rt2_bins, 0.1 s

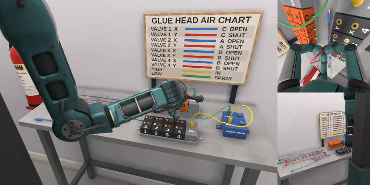R 444 -178 100, 48 28 -83, -85 37 -37, 9, tips 0 -13 136, 10 6 135, -13 7 136. Base. Camera -189 -326 534, 80 35 -48, 37 -93 -5

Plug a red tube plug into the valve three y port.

0 128 127 122 136 128 125 255 128 128 128 128 128 128 128 128 128 128 128 128
